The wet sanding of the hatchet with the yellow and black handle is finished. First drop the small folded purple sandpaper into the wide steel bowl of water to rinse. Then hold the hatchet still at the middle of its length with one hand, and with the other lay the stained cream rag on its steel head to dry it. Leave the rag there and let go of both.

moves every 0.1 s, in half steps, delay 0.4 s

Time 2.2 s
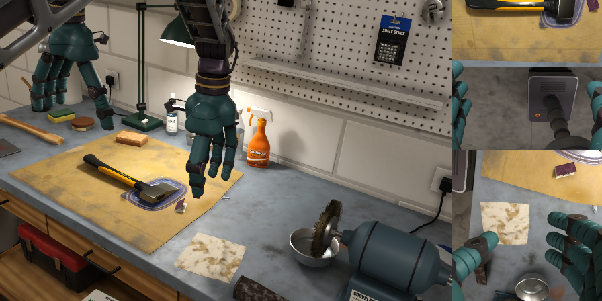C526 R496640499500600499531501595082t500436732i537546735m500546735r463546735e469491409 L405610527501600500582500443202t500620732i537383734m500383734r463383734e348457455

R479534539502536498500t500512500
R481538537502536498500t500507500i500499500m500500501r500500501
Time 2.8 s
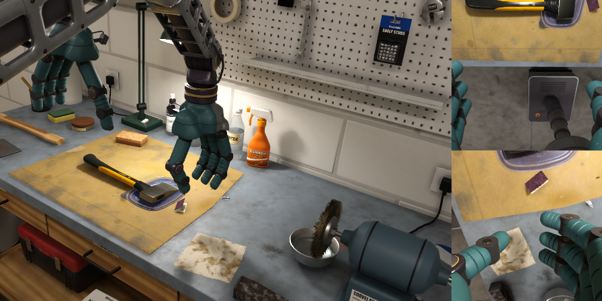C526 R488652514500600498570502571049t500457732i537534734m500534734r463534734e460506422 L405610527501600500582500443202t500620732i537383734m500383734r463383734e348457455

R487540522504530498500t500501500i500501500m500501500r500501500
R491534518504520500500t500502500i500499500m500499500r500499500
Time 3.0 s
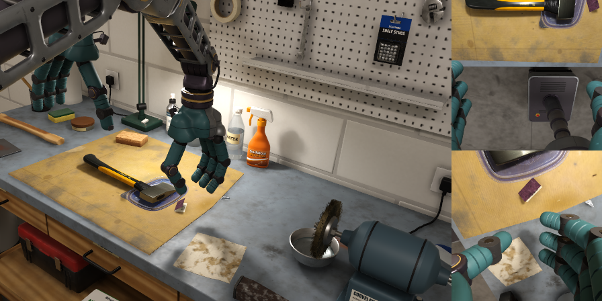C526 R485657519500600498580501561045t500460731i537533734m500533734r463533734e457512426 L405610527501600500582500443202t500620732i537383734m500383734r463383734e348457454

R494528512502508500500t500498502i500503501m500503501r500503501
R496522506 L502496496
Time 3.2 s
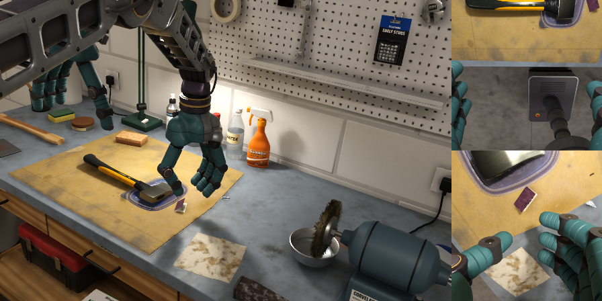C526 R484663522499600498587501549043t500461731i537533734m500533734r463533734e455519429 L405610527501600500582500443202t500620732i537383734m500383734r463383734e348457454

R498514504
R498506500
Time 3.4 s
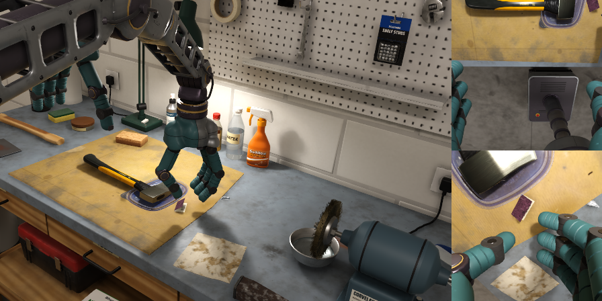C526 R482667525500600499592501540038t500465730i537531734m500531734r463531734e453524431 L405610527501600500582500443202t500620732i537383734m500383734r463383734e348457454

R500498498m500501500r500501500
hold
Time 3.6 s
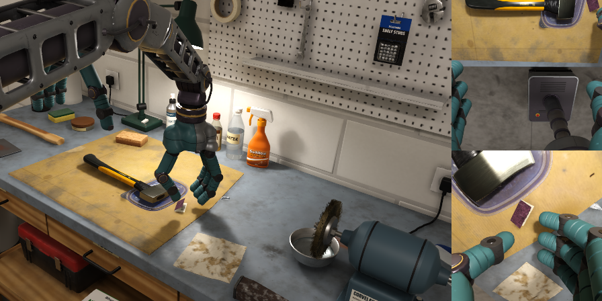C526 R481670527499600499593501538040t500464731i537533734m500532734r463532734e452530432 L405610527501600500582500443202t500620732i537383734m500383734r463383734e348457454

hold
hold
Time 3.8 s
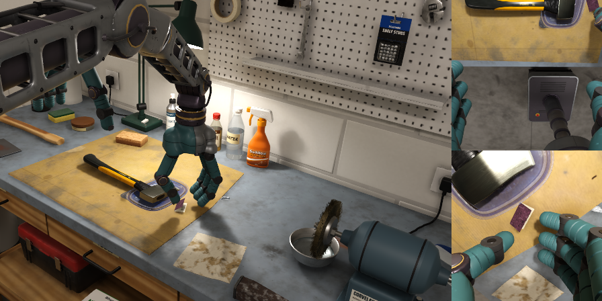C526 R481672527500600499592501538041t500463732i537533735m500533735r463533735e451532433 L405610527500600500582500443202t500620732i537383734m500383734r463383734e348457454

hold
hold
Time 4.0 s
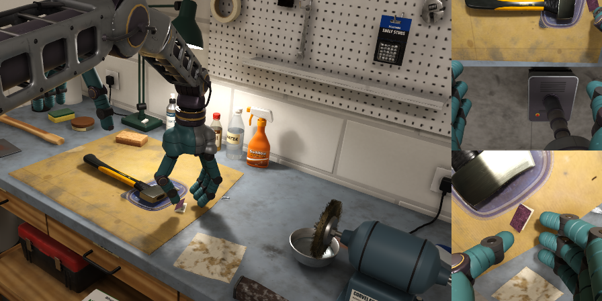C526 R481672527500600499592501538042t500463732i537533735m500533735r463533735e451532433 L405610527500600500582500443202t500620732i537383734m500383734r463383734e348457455

R500492494
hold
hold
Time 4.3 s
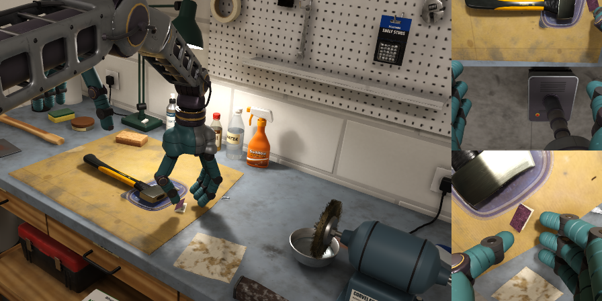C526 R481672527500600500592500538042t500463732i537533735m500534735r463534735e451532433 L405610527501600500582500443202t500620732i537383734m500383734r463383734e348458455

hold
hold
hold
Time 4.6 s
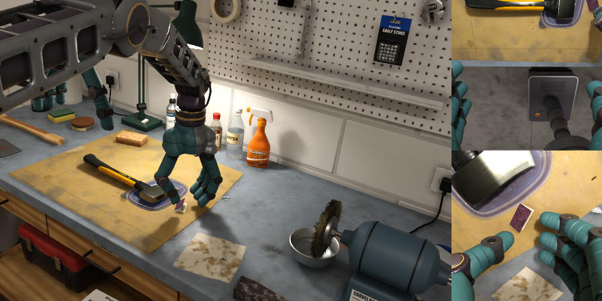C526 R481672527500600500592500538042t500463732i537533735m500534735r463534735e451531433 L405610527500600500582500443202t500620732i537383734m500383734r463383734e348458455

R498498496500498500500
R494500498
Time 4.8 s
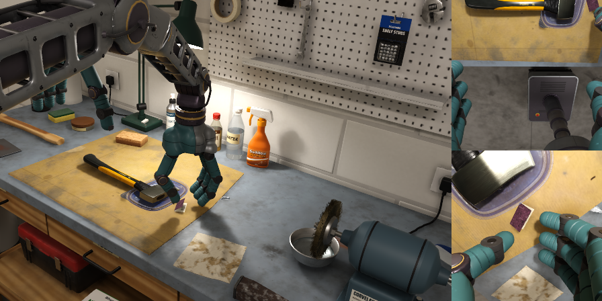C526 R481672527500600500592500538042t500463732i537533735m500534735r463534735e451531433 L405610527501600500582500443202t500620732i537383734m500383734r463383734e348458455

R492502500502496500500
R492502502502494500500
R492502500
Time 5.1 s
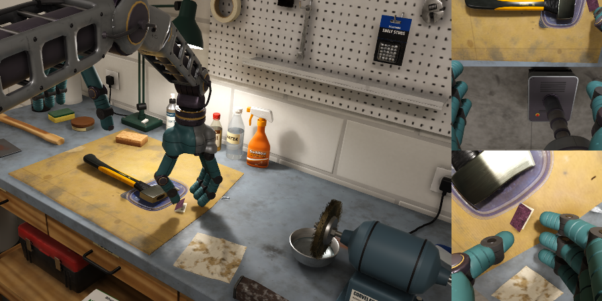C526 R481672527500600500592500538042t500463732i537533735m500534735r463534735e451531433 L405610527500600500582500443202t500620732i537383734m500383734r463383734e348458455

R492502500500496500500
R492502500500494500500
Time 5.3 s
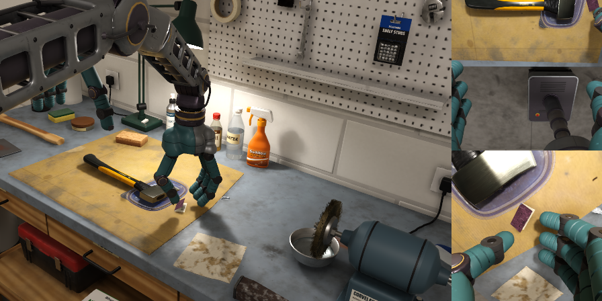C526 R481672527500600499592500539042t500463732i537533735m500534735r463534735e451532433 L405610527500600500582500443202t500620732i537383734m500383734r463383734e348458455

R492502500
R492504500500496500500
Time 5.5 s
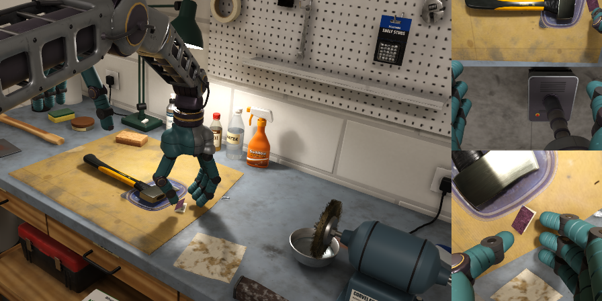C526 R480673528500600500591500541042t500463732i537533735m500534735r463534735e451532433 L405610527501600500582500443202t500620732i537383734m500383734r463383734e348458455

R494506498
R498508498
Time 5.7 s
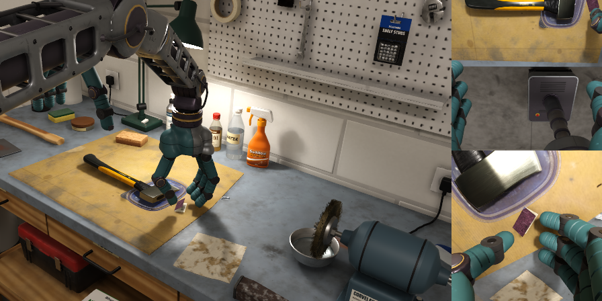C526 R479674528500600500591500543042t500463732i537533735m500534735r463534735e450533433 L405610527501600500582500443202t500620732i537383734m500383734r463383734e348458455

R502506498
R502506496
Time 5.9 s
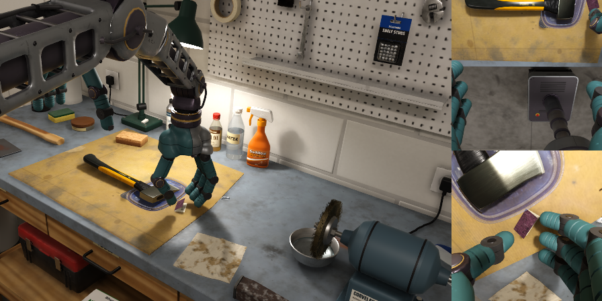C526 R478674529500600500590500544042t500463732i537533735m500534735r463534735e450534434 L405610527501600500582500443202t500620732i537383734m500383734r463383734e348458455

R500508494
R498508496
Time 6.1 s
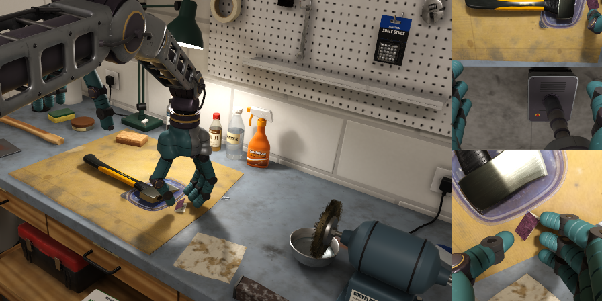C526 R477675529500600499589501545042t500463732i537533735m500534735r463534735e449535434 L405610527501600500582500443202t500620732i537383734m500383734r463383734e348458455

R500508496
R500508496
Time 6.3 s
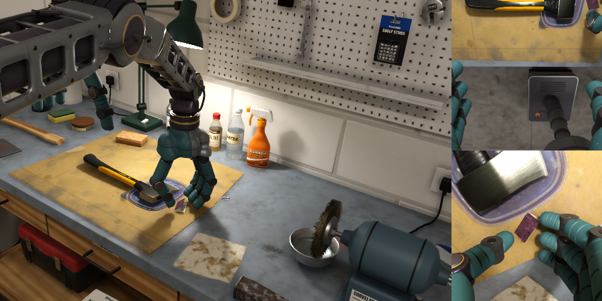C526 R477677529500600499589500545042t500463732i537533735m500534735r463534735e449537434 L405610527501600500582500443202t500620732i537383734m500383734r463383734e348458455

R500508496
R500506498
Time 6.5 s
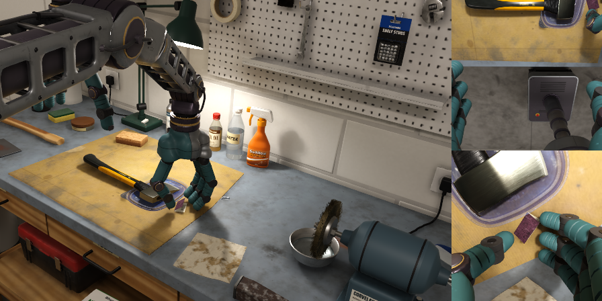C526 R477678529500600499589501545042t500463732i537533735m500534735r463534735e450537434 L405610527501600500582500443202t500620732i537383734m500383734r463383734e348457455

R500496496
hold
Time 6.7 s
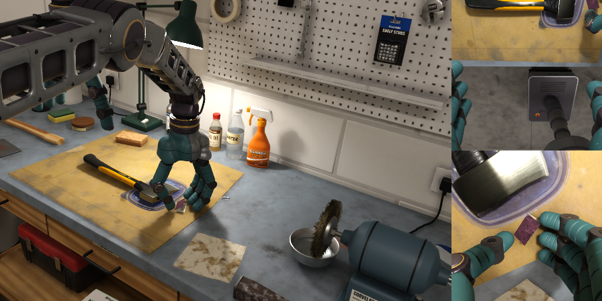C526 R477679529500600499589501545042t500463732i537533735m500534735r463534735e449539434 L405610527501600500582500443202t500620732i537383734m500383734r463383734e348457455

hold
hold
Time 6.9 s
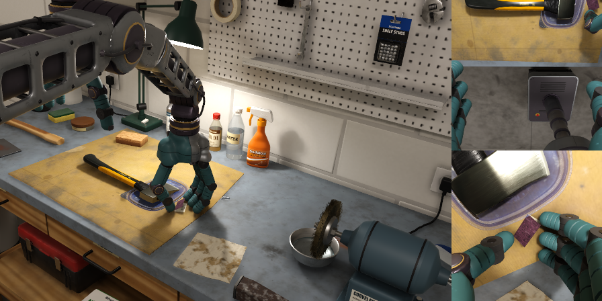C526 R477680529500600499589501545042t500463732i537533734m500534735r463534735e449540434 L405610527501600500582500443202t500620732i537383734m500383734r463383734e348458455

hold
hold
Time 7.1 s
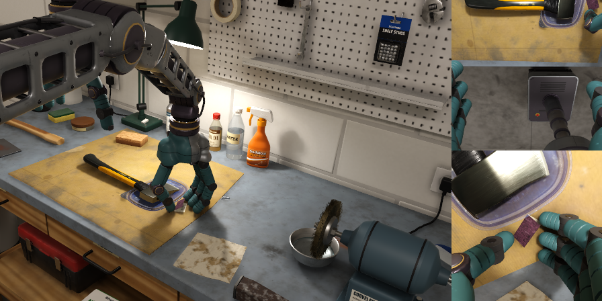C526 R477680529500600500589500545042t500463732i537533734m500533734r463533734e449539434 L405610527501600500582500443202t500620732i537383734m500383734r463383734e348458455

Rt500514501m500493502
Rt500526492m500484495
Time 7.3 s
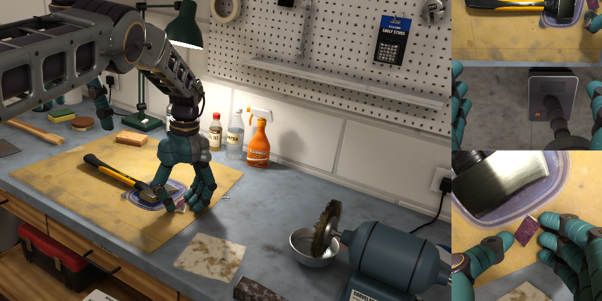C526 R477680529500600500589500545042t500463732i537533734m500533734r463533734e449539434 L405610527500600500582500443202t500620732i537383734m500383734r463383734e348458455

Rt500526491m500484495
Rt500527489m500488495
Rt500522491
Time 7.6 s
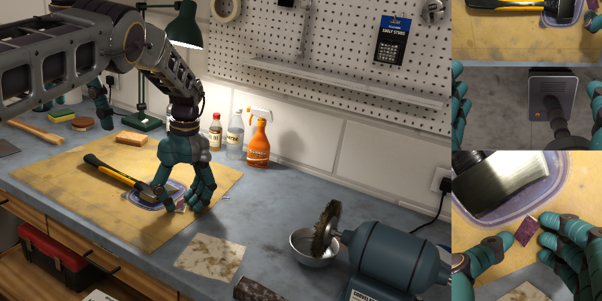C526 R477680529500600500589500545042t500463732i537533734m500533735r463533734e449539434 L405610527501600500582500443202t500620732i537383734m500383734r463383734e348458455

Rt500519492
Rt500517493
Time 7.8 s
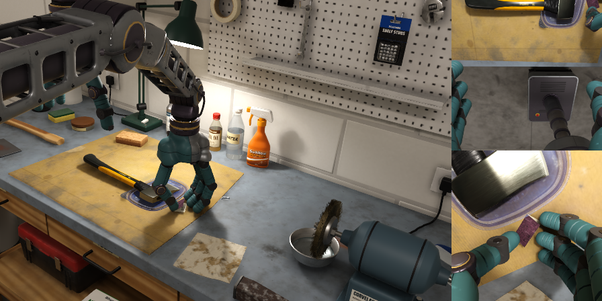C526 R477680529500600500589500545017t500479730i537533735m500524733r463533734e449539434 L405610527501600500582500443202t500620732i537383734m500383734r463383734e348458455

hold
hold
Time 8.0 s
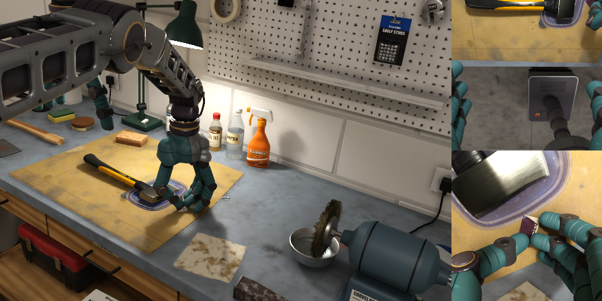C526 R477680529500600500589500545000t500492724i537533734m500518730r463533734e449539434 L405610527501600500582500443202t500620732i537383734m500383734r463383734e348458455

hold
hold
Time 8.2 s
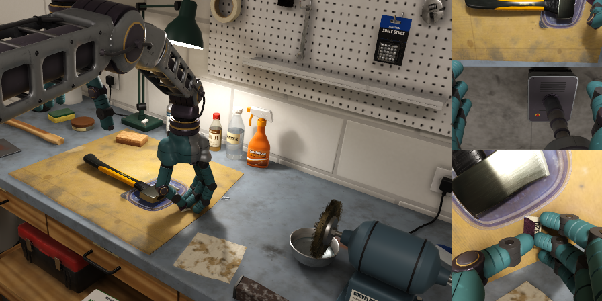C526 R477680529500600500589500545000t500497723i537533734m500522732r463533734e449539434 L405610527501600500582500443202t500620732i537383734m500383734r463383734e348458455

R504476494
R510454492
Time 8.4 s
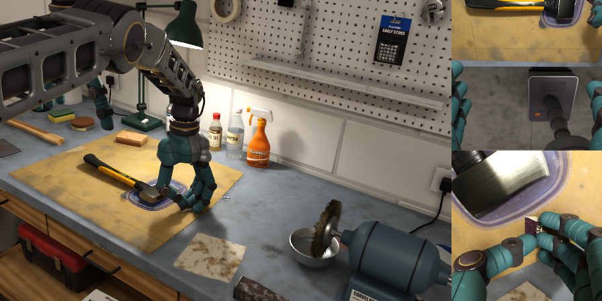C526 R477680529500600500589500545000t500502721i537533734m500526733r463533734e449539434 L405610527501600500582500443202t500620732i537383734m500383734r463383734e348458455

R518428487
R523416481500500500500
R525418481
